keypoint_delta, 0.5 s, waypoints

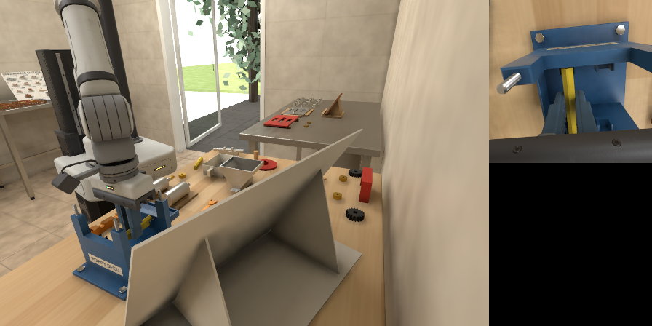R -227 316 412, 0 100 -1, -90 0 44, 11. Base. Camera 1245, -1 39 92, 100 2 0

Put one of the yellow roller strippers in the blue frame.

R500500500512501494488500506 B500500500
